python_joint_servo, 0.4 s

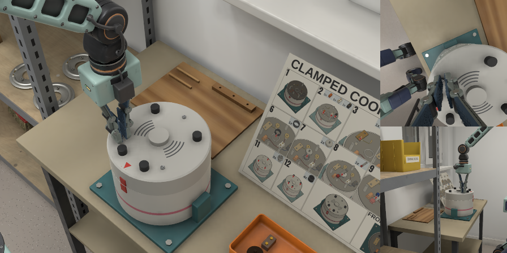R joints -7 9 -1 124 0 47 98, 395 43 920, 0 0 -100, 100 -3 0, 7. Torso joints 288. Base. Camera 43 -602 1754, 42 51 -75, 76 -65 -2
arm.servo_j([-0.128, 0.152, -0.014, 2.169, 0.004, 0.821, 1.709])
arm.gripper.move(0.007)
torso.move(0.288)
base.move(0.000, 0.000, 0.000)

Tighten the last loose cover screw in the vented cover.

arm.servo_j([-0.216, 0.151, -0.111, 2.171, 0.024, 0.820, 2.579])
arm.gripper.move(0.001)
